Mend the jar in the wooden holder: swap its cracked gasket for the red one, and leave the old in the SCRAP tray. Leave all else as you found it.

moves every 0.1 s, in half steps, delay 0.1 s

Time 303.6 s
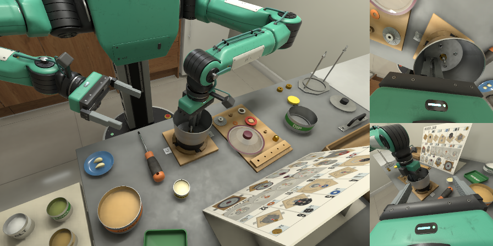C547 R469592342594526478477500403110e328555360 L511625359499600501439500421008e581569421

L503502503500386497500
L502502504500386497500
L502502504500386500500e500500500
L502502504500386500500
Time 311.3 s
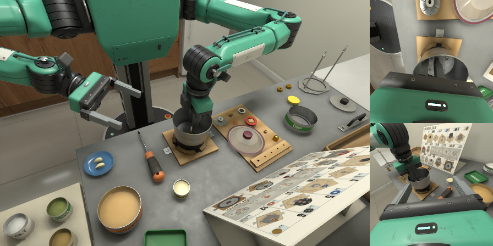C547 R469592342594526478477500403110e328555360 L511622358500600500526500403015e581569420

L503500503500614500500
L503498503499614502500e502502501
L502498504499612502500
L502498504500612500500
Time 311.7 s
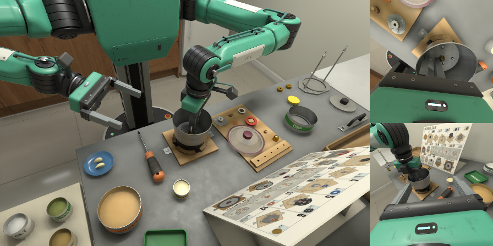C547 R469592342594526478477500403110e328555360 L511623358500600501446500416014e581570420

L500500503500614500500
L502500501500614500500e500500500
L502500504500614500500
L500498503500614500500
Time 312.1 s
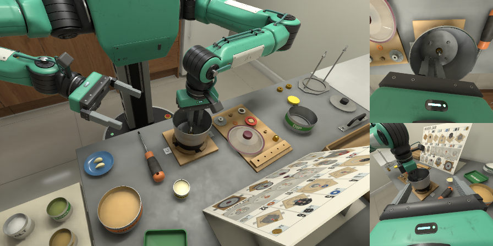C547 R469592342594526478477500403110e328555360 L511623358500600501401500483015e581570420

L499504504499588502500
L500516506499544502500
L503518505500512500500
L503510505
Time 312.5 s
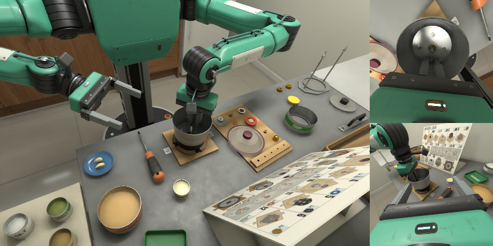C547 R469592342594526478477500403110e328555360 L511624359500600500409500541015e581572420

Le501498498
L500500503
hold
hold
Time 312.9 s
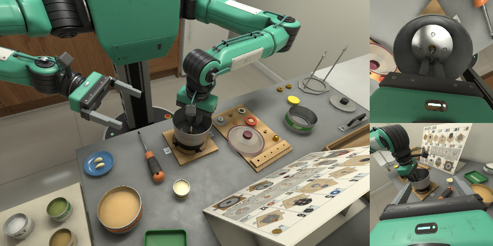C547 R469592342594526478477500403110e328554360 L511625359500600500409500543015e581572420

L500500503500500500485
hold
hold
hold
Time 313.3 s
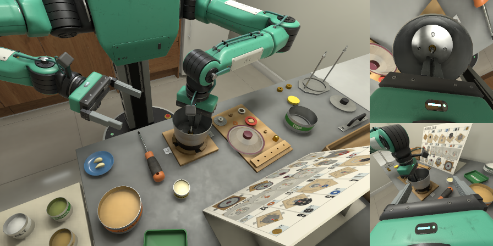C547 R469592342594526478477500403110e328555360 L511626359500600500409500543008e581572420

L502500501500476500500
L502500501500432500500
L502500501500398500500e500498500
L502500501500386500500
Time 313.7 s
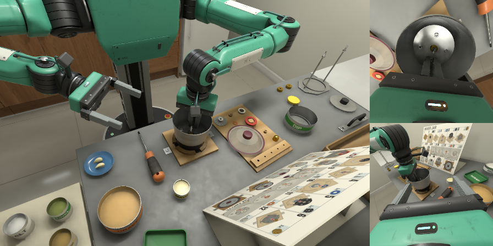C547 R469592342594526478477500403110e328555360 L511626359500600500405500531008e581573420

L502500501498386499500
L503500503498386499500e500500500
L503500503498384499500
L503502503498384499500
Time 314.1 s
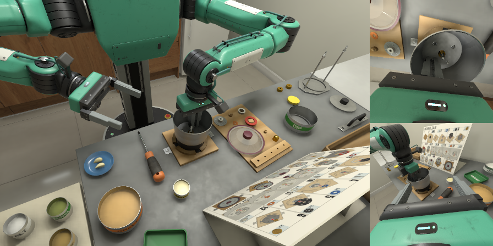C547 R469592342594526478477500403110e328554360 L511625359500600501417500444008e581572420

L503502503498384499500e499500502
L503502503500384497500
L502500504500386497500
L502500504498386499500e497502500
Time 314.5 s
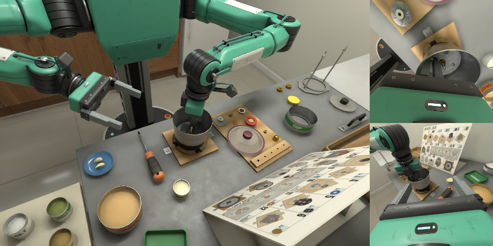C547 R469592342594526478477500403110e328554360 L511625359499600500477500403008e581572421

L502500504498386499500
L502500504500386500500e500498500
L502500504500386500500
L502500504500386500500
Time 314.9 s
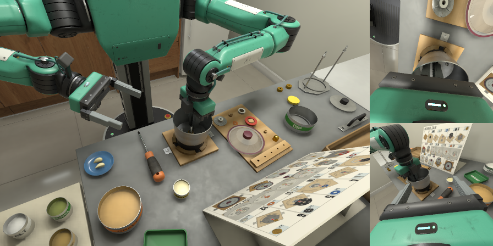C547 R469592342594526478477500403110e328554360 L511625359500600500564500423008e581572421

L503500505500386500500e498498499
L503500505500388500500
L503500505500412500510
L502500504502456501507
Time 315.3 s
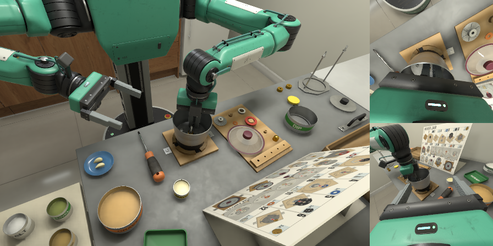C547 R469592342594526478477500403110e328554360 L511625359500600499599500486008e582571421

L502500504
L500500506501498498500
L500494503
L499482502
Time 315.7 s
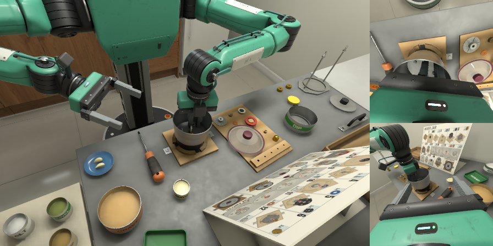C547 R469592342594526478477500403110e328554360 L511625359499600500599501516014e582572421

L499478502500526500500
L499484502499570502500e497494497
L500494500499602502500e498496499
L502498501500612500500
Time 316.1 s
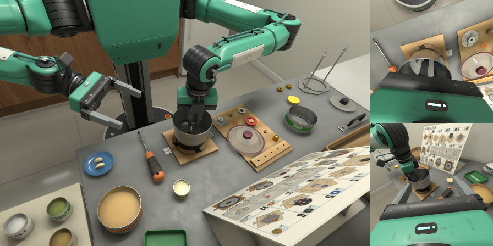C547 R469592342594526478477500403110e328554360 L511623359500600500600500494015e581570420

L500498503500614500500
L500498503500614500500
L500498503500614500500e498500499
L500498503500614500500
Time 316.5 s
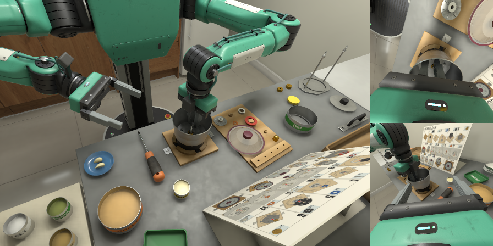C547 R469592342594526478477500403110e328555360 L511623358500600500563500422015e581571420

L502498504500614500500
L502498504500614500500e502500501
L502500504500614500500
L503500503500614500500
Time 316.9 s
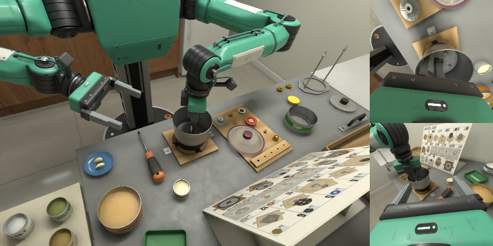C547 R469592342594526478477500403110e328555360 L511622358500600501485501401014e581571420

L502500501499614502500
L500498503499614502500e500500500
L502498504500612500500
L502498504500612500500
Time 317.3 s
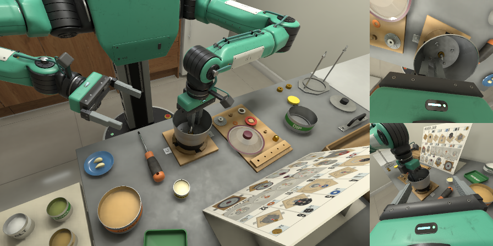C547 R469592342594526478477500403110e328554360 L511623358500600500417500445014e581572420

L500500503500614500500e500502500
L500498503499614502500
L500504503499590502500
L502516507500546500500
